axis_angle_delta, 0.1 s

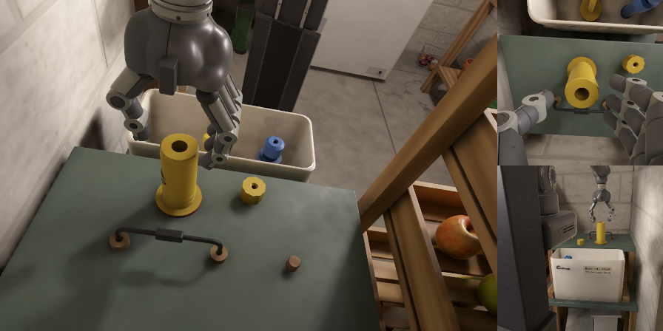R 702 -2 1066, 0 -1 -100, -29 96 -1, 74, tips 0 -50 176, 30 47 178, 0 48 178, -30 47 178. Camera 980 145 1392, -64 -9 -76, -34 92 17

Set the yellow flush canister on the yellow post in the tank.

position: 0.0 0.0 -1.6; gripper: 7.2; thumb: 0.0 0.2 0.0; index: 0.0 -0.2 0.0; middle: 0.0 -0.2 0.0; ring: 0.0 -0.2 0.0
